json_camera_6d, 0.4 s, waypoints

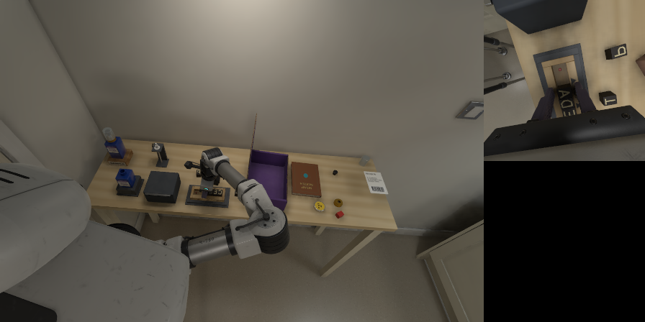R -154 125 1027, -23 61 76, 5 -77 63, 40. Base. Camera 927, 6 -63 -78
{"arm": {"position": [-0.154, 0.125, 1.027], "rotation": [-0.971, -0.188, -0.147, 0.054, -0.773, 0.632], "gripper": 0.040}, "base": [0.000, 0.000, 0.000]}

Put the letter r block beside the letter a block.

{"arm": {"position": [-0.157, 0.068, 0.967], "rotation": [-0.892, 0.156, -0.424, -0.395, -0.726, 0.563], "gripper": 0.040}, "base": [0.000, 0.000, 0.000]}
